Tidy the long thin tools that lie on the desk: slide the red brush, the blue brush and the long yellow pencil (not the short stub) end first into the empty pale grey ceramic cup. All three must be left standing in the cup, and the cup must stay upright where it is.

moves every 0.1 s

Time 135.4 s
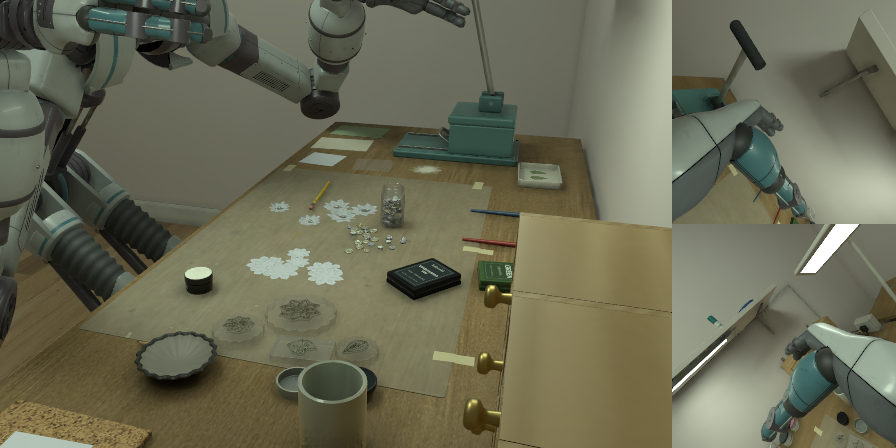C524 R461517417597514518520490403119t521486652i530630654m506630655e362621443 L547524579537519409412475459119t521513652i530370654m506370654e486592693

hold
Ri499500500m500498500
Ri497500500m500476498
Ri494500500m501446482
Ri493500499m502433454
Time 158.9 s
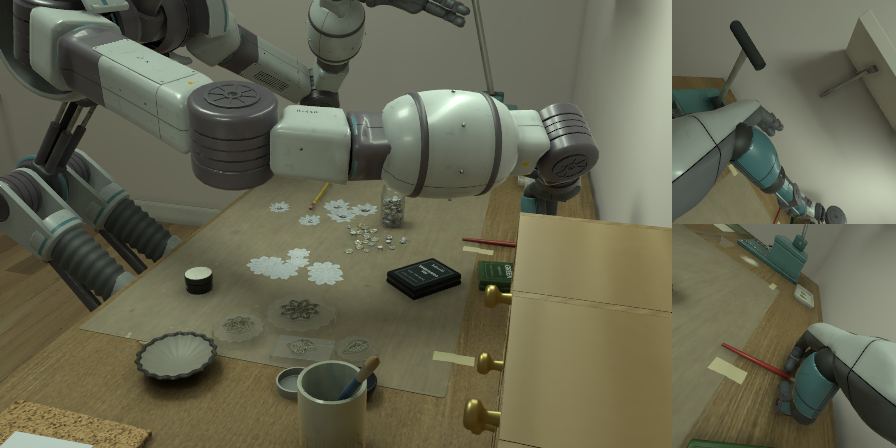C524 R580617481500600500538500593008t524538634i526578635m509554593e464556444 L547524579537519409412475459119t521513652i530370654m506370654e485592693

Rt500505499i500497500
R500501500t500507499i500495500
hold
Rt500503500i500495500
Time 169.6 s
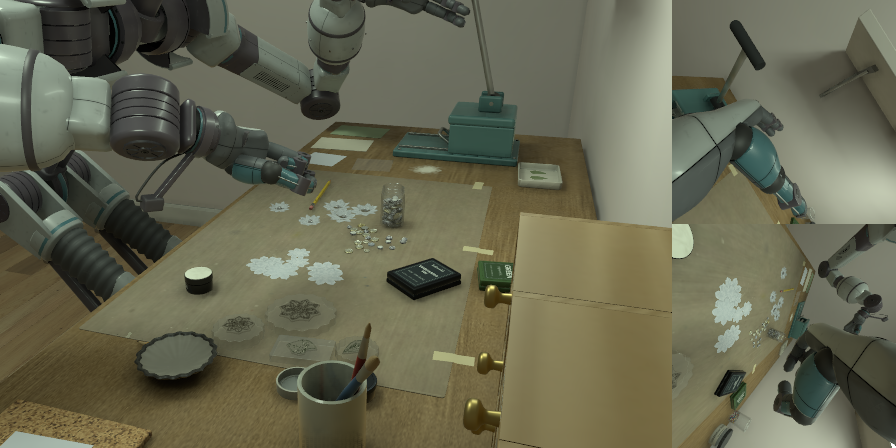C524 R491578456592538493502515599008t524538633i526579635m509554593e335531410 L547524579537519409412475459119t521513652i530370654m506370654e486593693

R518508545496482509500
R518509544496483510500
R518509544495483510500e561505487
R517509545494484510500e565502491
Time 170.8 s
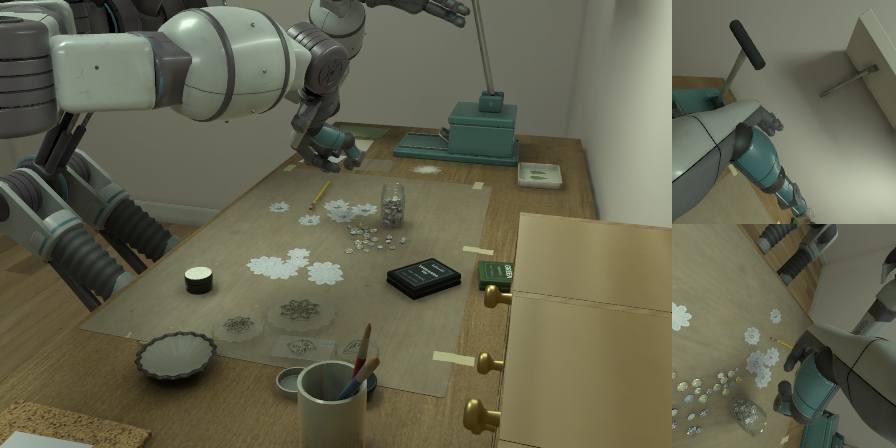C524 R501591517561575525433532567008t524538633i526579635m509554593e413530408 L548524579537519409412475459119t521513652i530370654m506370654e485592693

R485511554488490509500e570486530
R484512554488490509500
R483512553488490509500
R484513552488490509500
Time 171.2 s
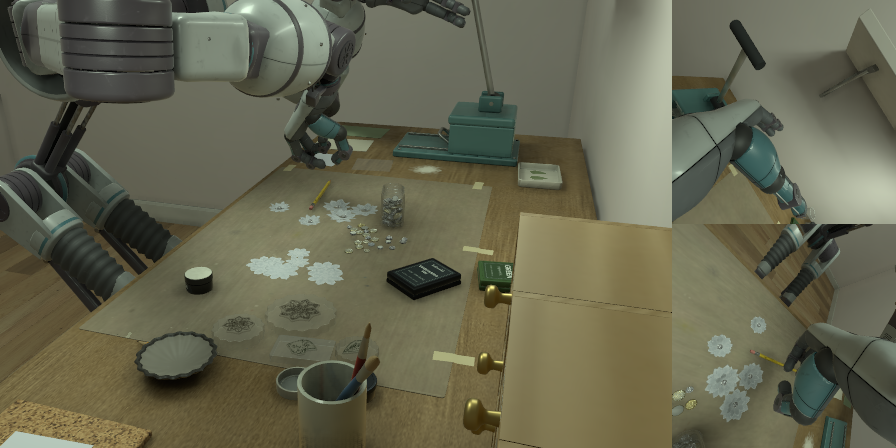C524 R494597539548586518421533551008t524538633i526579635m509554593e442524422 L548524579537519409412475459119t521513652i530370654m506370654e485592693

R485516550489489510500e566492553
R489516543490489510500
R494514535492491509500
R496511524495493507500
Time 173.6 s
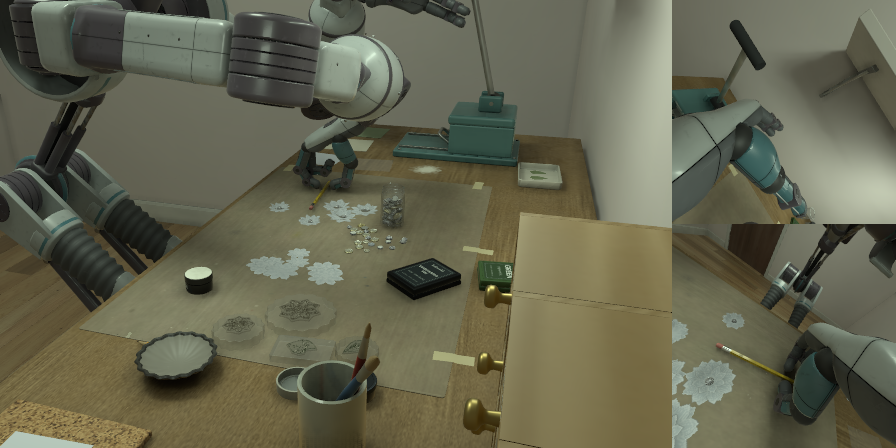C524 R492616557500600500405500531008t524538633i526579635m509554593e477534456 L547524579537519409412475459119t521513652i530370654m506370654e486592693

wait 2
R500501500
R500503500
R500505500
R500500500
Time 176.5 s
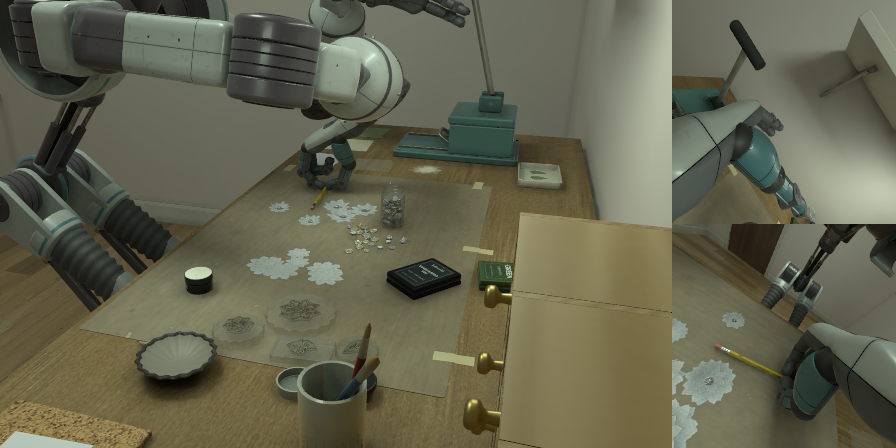C524 R492617557500600500405500531000t524546633i528567635m509554585e477535456 L547524579537519409412475459119t521513652i530370654m506370654e486593693

hold
Rm500501497
hold
hold
R500497500
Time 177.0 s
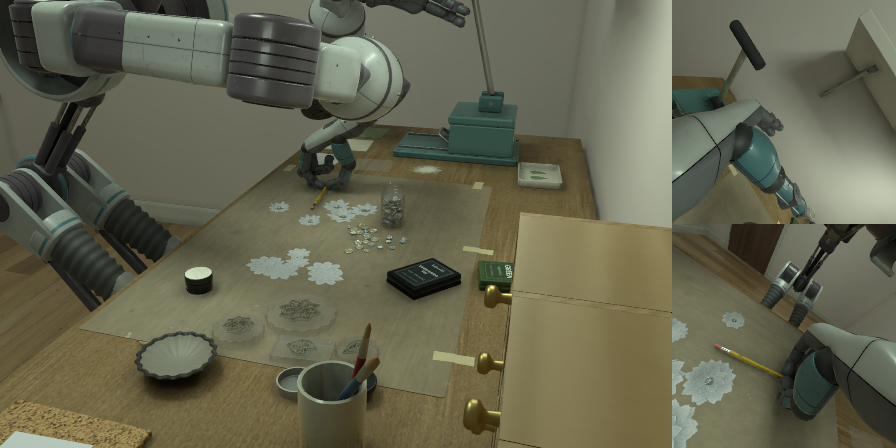C524 R492617557500600500405500531000t524546633i528567635m509555582e477535456 L547524579537519409412475459119t521513652i530370654m506370654e486593693

R500493500
R501484498500500499500
R501474495500499498500
R503463487501498495500
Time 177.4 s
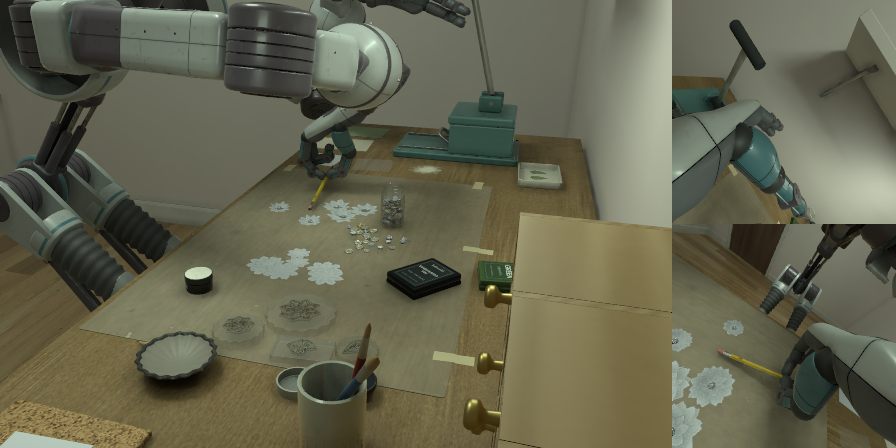C524 R492609556502600500405502530000t524547633i528567635m509555582e476531455 L547524579537519409412475459119t521513652i530370654m506370654e486593693

R504457478502498492500
R505459469503500488500
R505466464504503485500e461475457
R505472460506506484500e453479454
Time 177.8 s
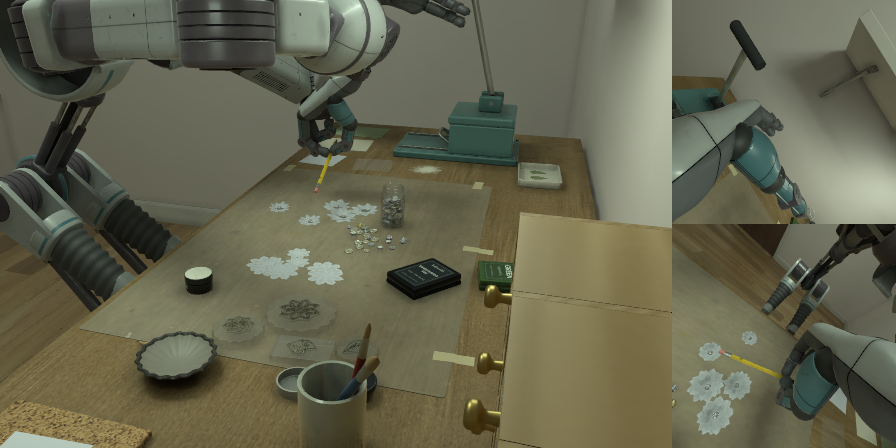C524 R495593543521598505407518532000t525547633i528567635m509555582e465520442 L547524579537519409412475459119t521513652i530370654m506370654e485593693

R505475459507507484500e448486454
R504479458507508485500e444497454
R503481458507508485500e442502458
R503484457508508486500e438505460
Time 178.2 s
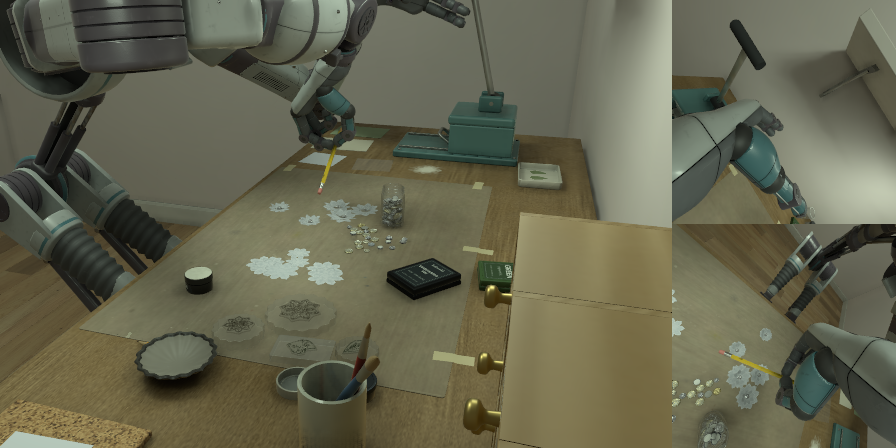C524 R498584526543589511417534545000t525547633i528567635m509555582e442518423 L547524579537519409412475459119t521513652i530370654m506370654e485593693

R503484456509509486500e434508463
R502487455509510486500e432511467 Le501500500
R502487455509510486500e430512472
R502487455509510487500e432512478
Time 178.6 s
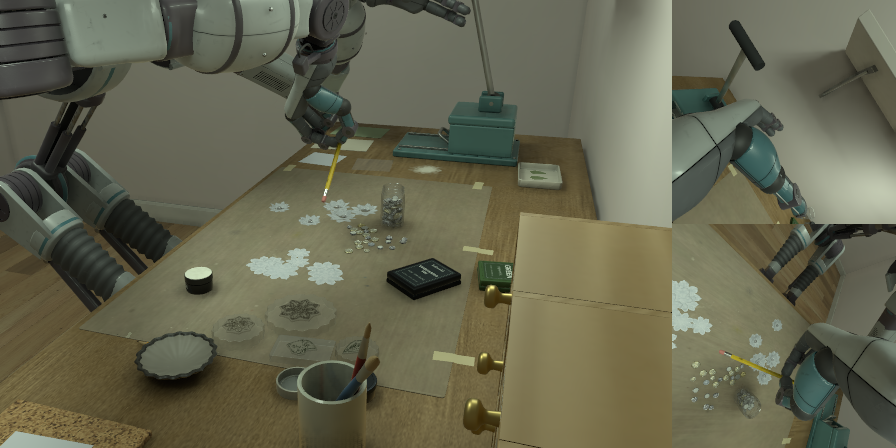C524 R500578510560579515431542559000t525547633i528567635m509555582e413521409 L548524579537519409412475459119t521513652i530370654m506370654e486592693

R500490455510510488500e431514482
R501490455510511488500
R501491454510512489500
R501492454511512489500
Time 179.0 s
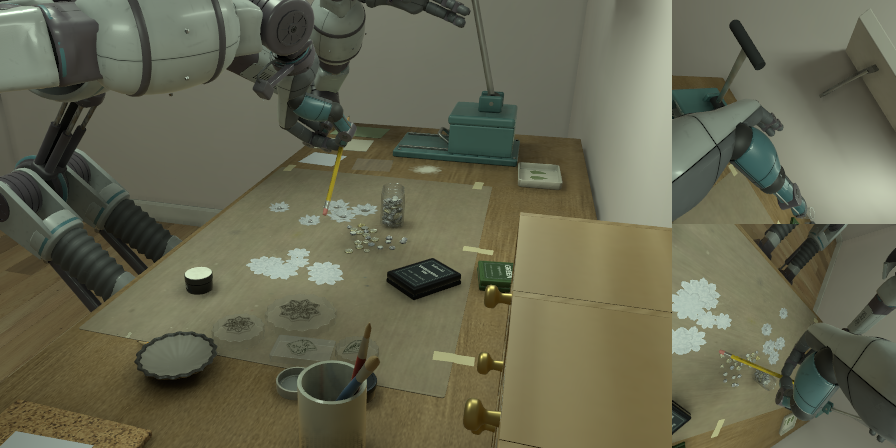C524 R500573489576564514451542577000t525547633i528567635m509555582e386527403 L547524579537519409412475459119t521513652i530370654m506370654e485592693

R501491454511512489500
R500492453511512490500
R500492453510512490500
R499493452510513491500
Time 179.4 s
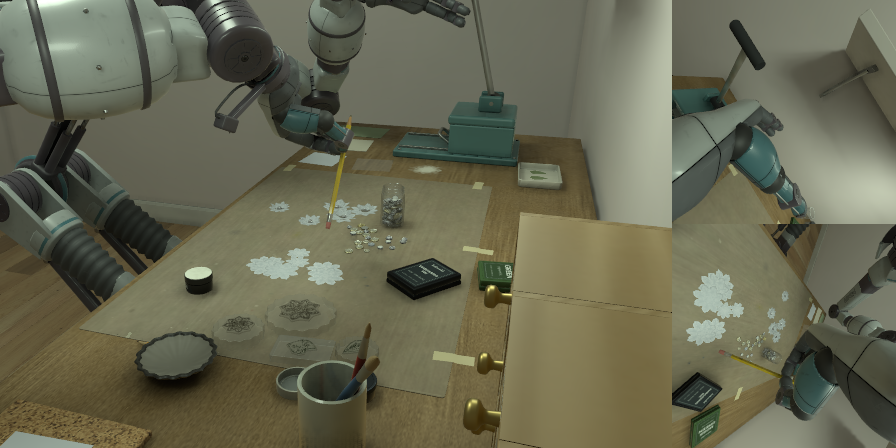C524 R501569469586550508471535589000t525547633i528567635m509555582e363531403 L547524579537519409412475459119t521513652i530370654m506370654e485592693

R499493452511514491500
R499493451511514491500
R499494450510514492500
R499494450510514493500t500503499i501496498m500501499
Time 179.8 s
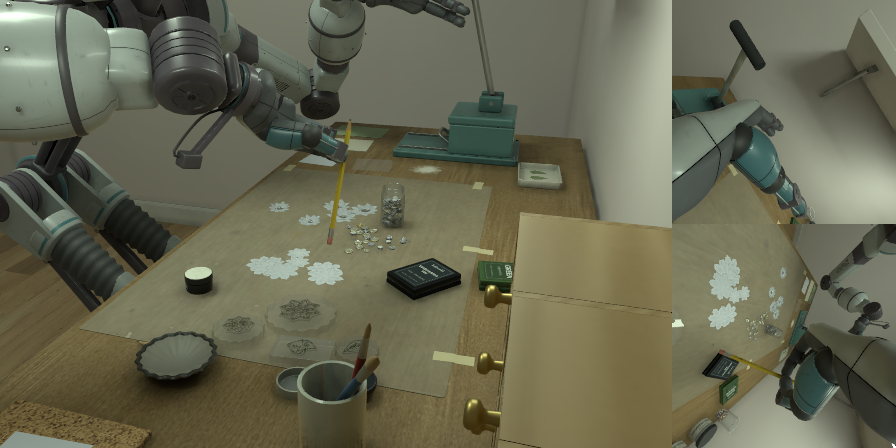C524 R501566451591541499491524597000t525547633i528567635m509555582e347532406 L547524579537519409412475459119t521513652i530370654m506370654e485592693

R499493449510515493500e473503508 Le500500501
R498494448509515493500
R498493448509515493500
R498495448508516495500
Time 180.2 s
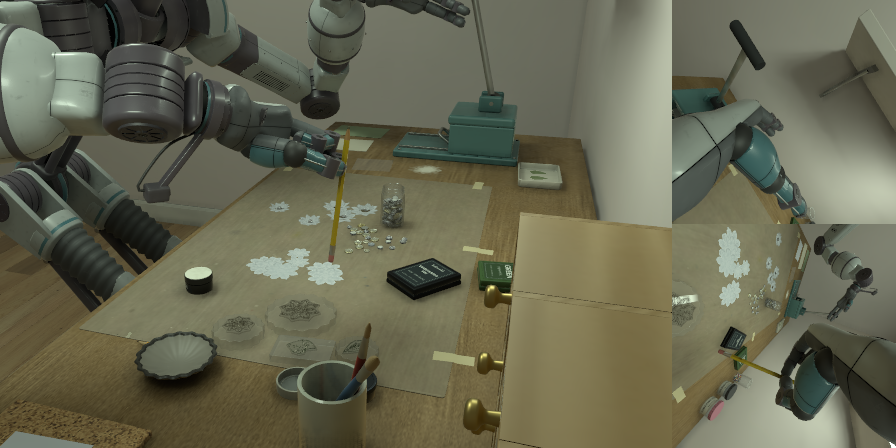C524 R500562426593533482516508598000t524547633i528567635m509556581e337533409 L547524579537519409412475459119t521513652i530370654m506370654e485592693

R499495448508516495500
R499495448507516496500
R498495447506516497500e491503503
R498495448505516497500e494503501
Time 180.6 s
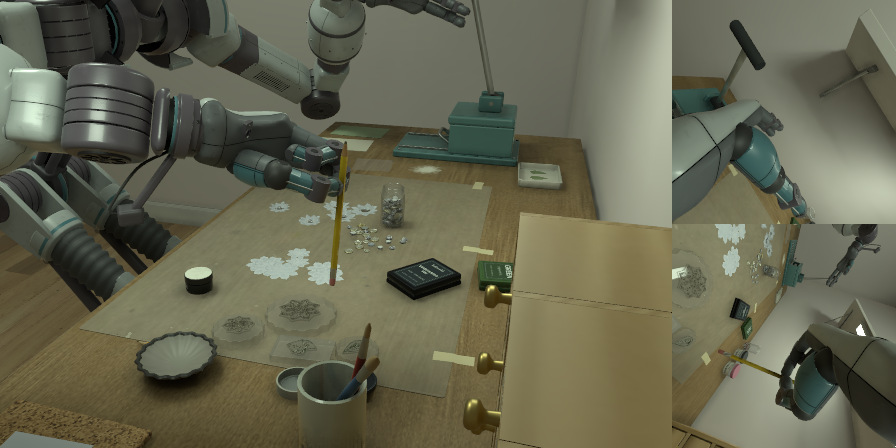C524 R499560403588531465538497592000t524547633i528567635m509556581e332533411 L547524579537519409412475459119t521513652i530370654m506370654e486592693

R499496448505515498500e497502501
R499496448504515499500
R499498448504515499500
R500498448503515500500
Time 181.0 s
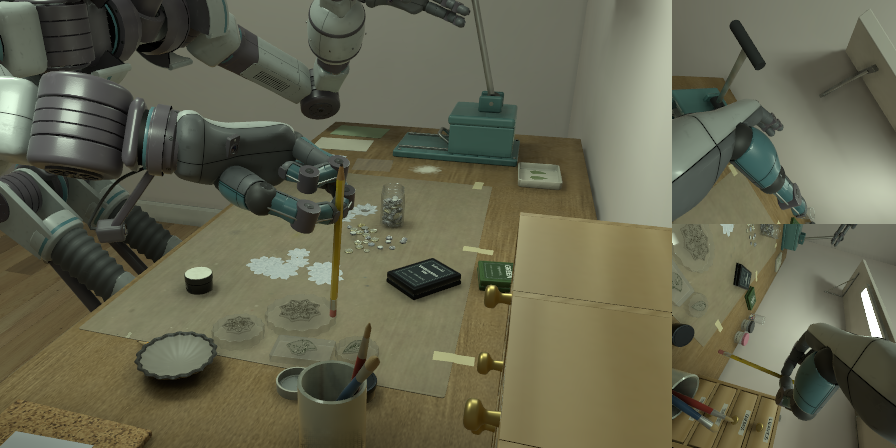C524 R498559380580532449556491582000t524547633i528567635m509556581e332533411 L547524579537519409412475459119t521513652i530370654m506370654e486592693

R502500448502515501500
R503502454501512502500
R504503461500508503500
R506505471499505503500
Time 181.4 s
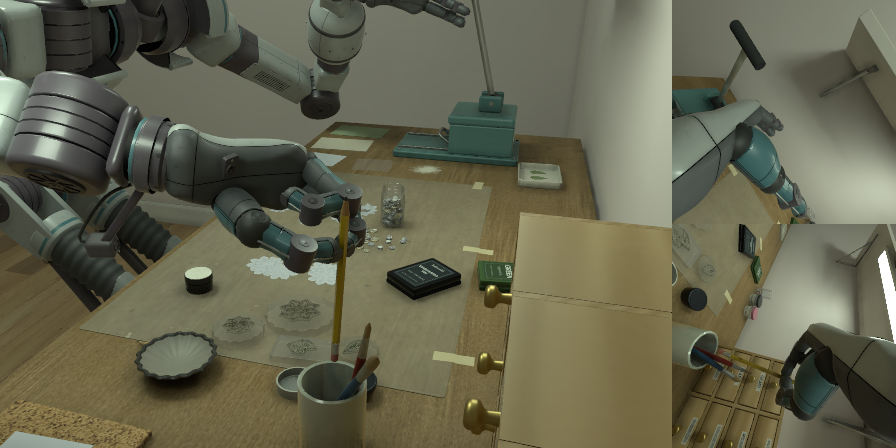C524 R499560361570535439568492573000t524547633i528567635m509556581e337531409 L547524579537519409412475459119t521513652i530370654m506370654e486592693

R507506481
R504504491500501501500
hold
hold
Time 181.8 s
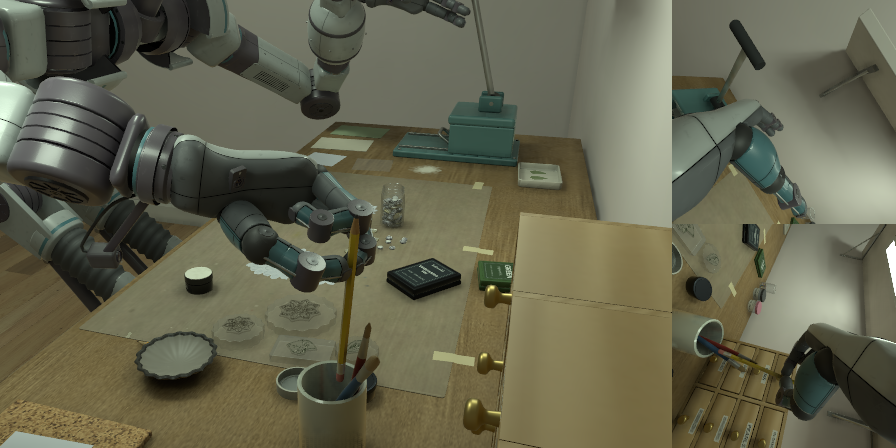C524 R500561358569536438569493572000t524547633i528567635m509556581e340531408 L547524579537519409412475459119t521513652i530370654m506370654e486592693

R500500500
R500502500500500501500
R499508502501500504500
R496515504502499507500
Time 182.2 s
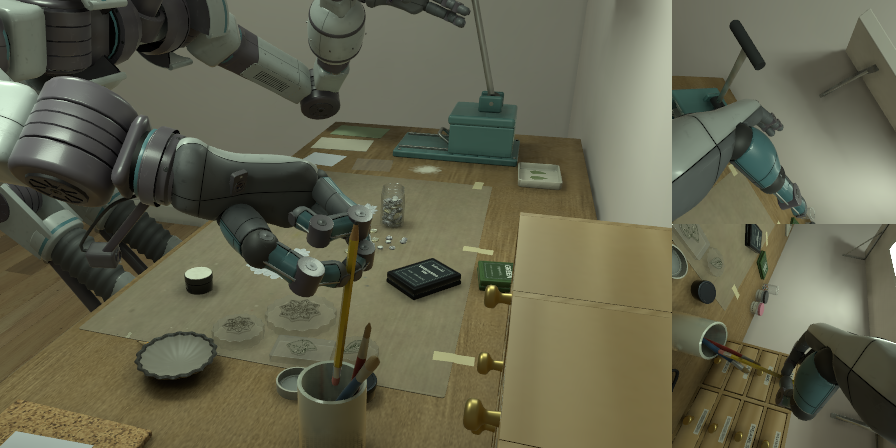C524 R500563358568539438569495572000t524547633i528567635m509556581e341531408 L547524579537519409412475459119t521513652i530370654m506370654e486592693

R495521504502499506500
R494528504
R494530504
R494530505
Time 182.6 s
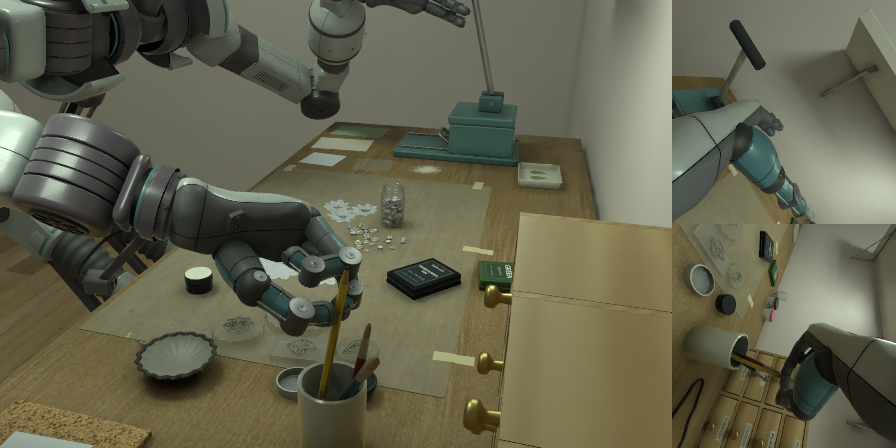C524 R497575360567543439569496572000t524547633i528567635m509556581e340531408 L547524579537519409412475459119t521513652i530370654m506370654e486592693

R495527505
R496523505
R497517503
R498512502
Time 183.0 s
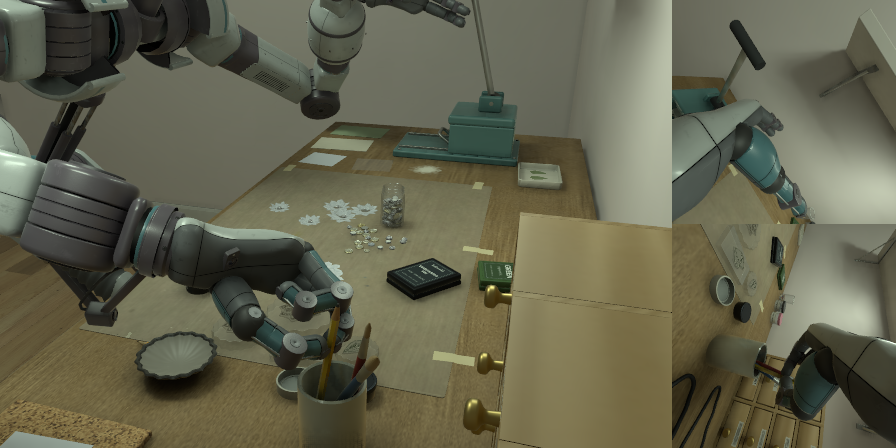C524 R496583361567543439569496572000t524547633i528567635m509556581e339532409 L547524579537519409412475459119t521513652i530370654m506370654e486592693

R499507501
hold
hold
hold
Rt500501500i500498499
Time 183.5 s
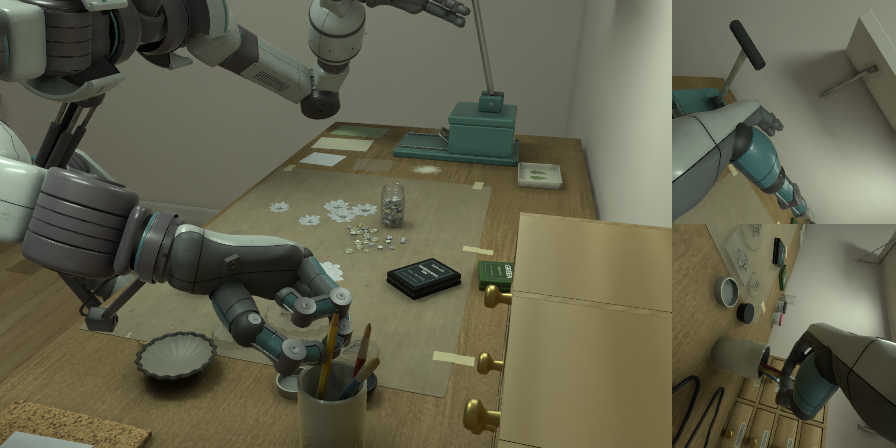C524 R495585362567543439569496573000t524547633i528567635m509556581e339532409 L547524579537519409412475459119t521513652i530370654m506370654e486592693

Rt499500500i500499500
Rt500499500i500501500
hold
Rt500498500i500502500
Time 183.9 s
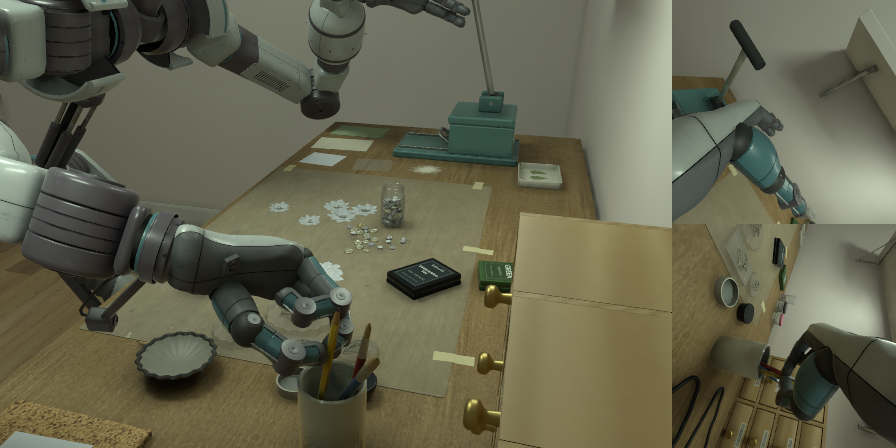C524 R495585362567543439569496573000t524546633i528567636m509556581e339532409 L547524579537519409412475459119t521513652i530370654m506370654e486592693

Rt500498500i500502500
Rt500495500i499507500m500499505
Rt500492500i499510500m500499508
Rt500489501i498512500m500499509
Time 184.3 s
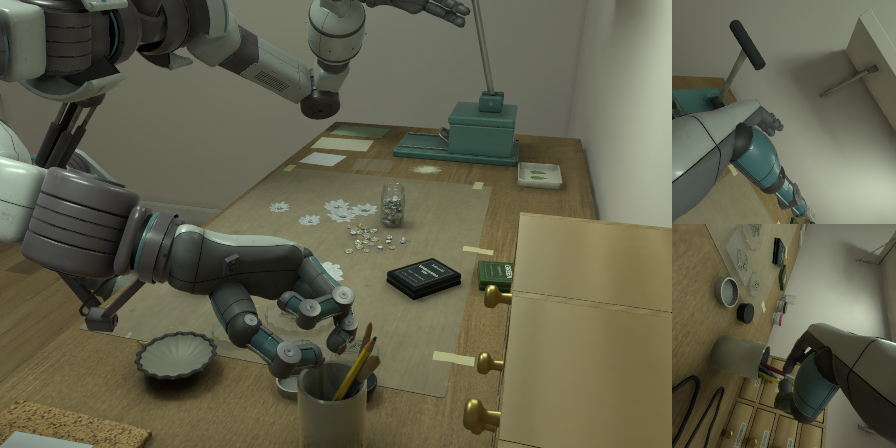C524 R495585362567543439569496573005t524539633i527576636m509554587e339532409 L547524579537519409412475459119t521513652i530370654m506370654e486592693

Rt500490500i498510500m500500507
Rt500494500
Rt500499500
Rm500500501
hold
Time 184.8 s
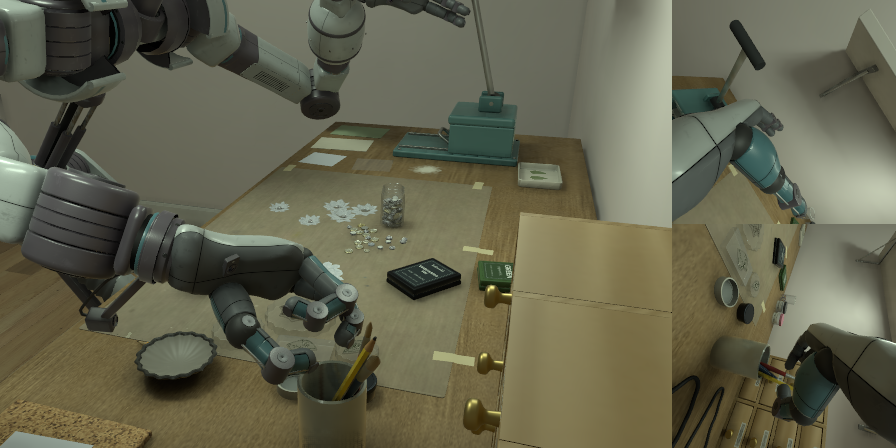C524 R495585362567543439569496573016t524533634i525584636m509554592e339532409 L547524579537519409412475459119t521513652i530370654m506370654e486592693

hold
R499499500
R495495504e493501502
R489488510e485499504
R481479517
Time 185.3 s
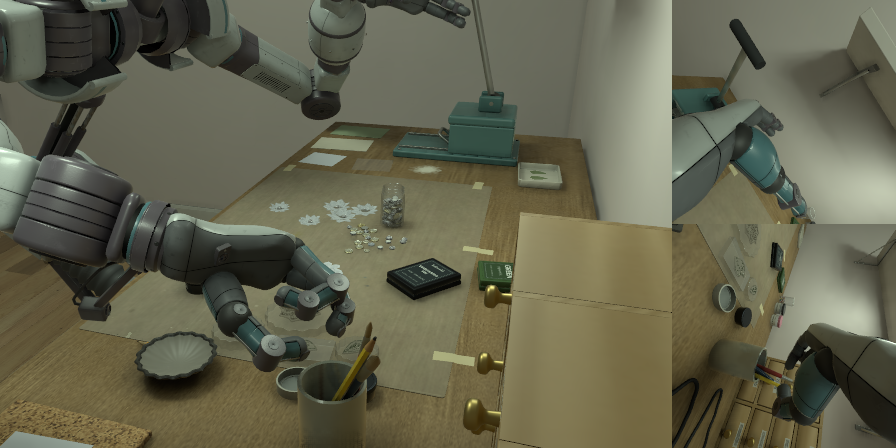C524 R493583364567543439569497573016t524533634i525584636m509554592e336532410 L548525579537519409412475459119t521513652i530370654m506370654e486593693

R474470523
R470467527
R471463527
R474465525
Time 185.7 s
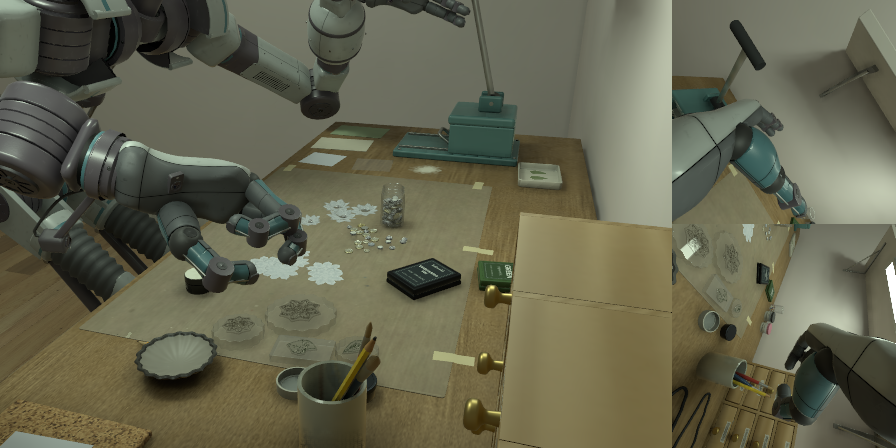C524 R482569374566543439569497572016t524533634i525584636m509554592e323524416 L547524579537519409412475459119t521513652i530370654m506370654e486592693

R477469521e474483516
R482475517e478487514
R487481512e486491510
R492489507e492495506
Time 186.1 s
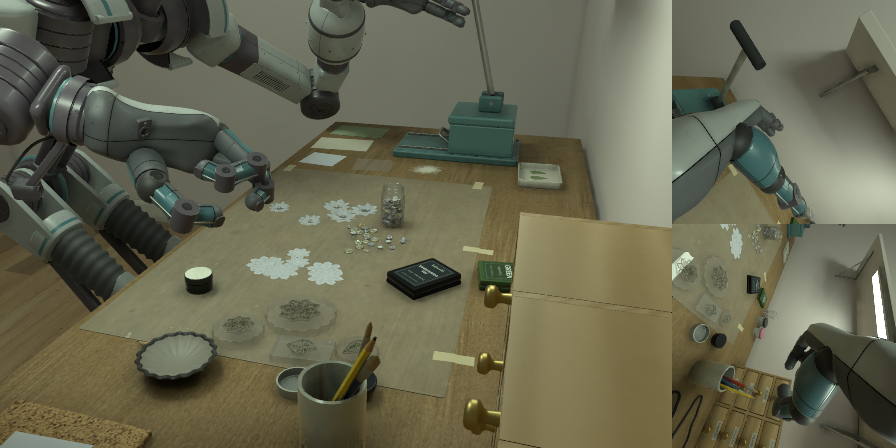C524 R474558382567543439569497572016t524533634i525584636m509554592e314517422 L547524579537519409412475459119t521513652i530370654m506370654e486592693

R497495503
hold
R500500500
hold
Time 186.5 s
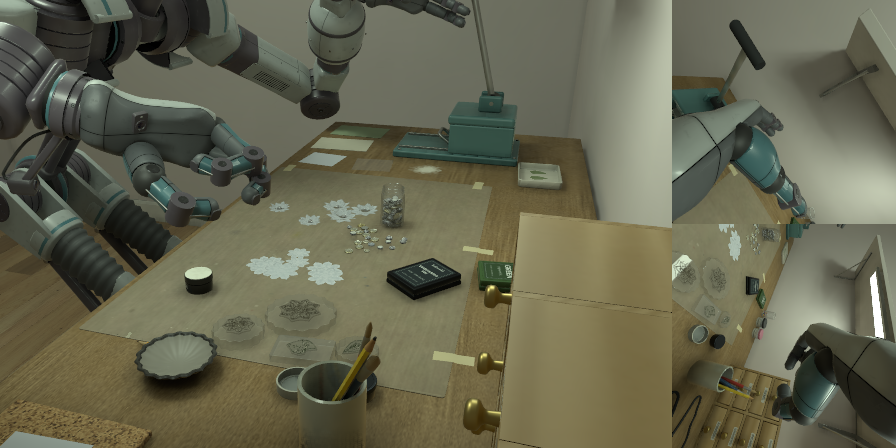C524 R473557382567543439569496573016t524533634i525584636m509554592e312517422 L547524579537519409412475459119t521513652i530370654m506370654e485592693

hold
hold
hold
hold
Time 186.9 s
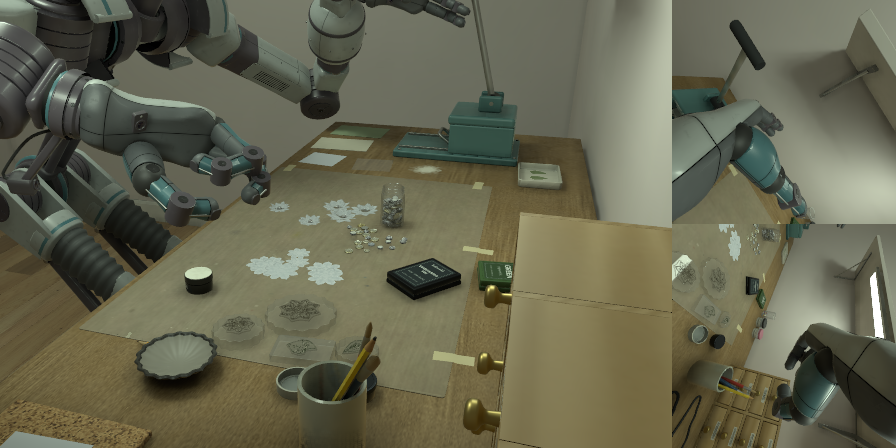C524 R473557382567543439569496573016t524533634i525584636m509554592e312517422 L547524579537519409412475459119t521513652i530370654m506370654e485592693

done
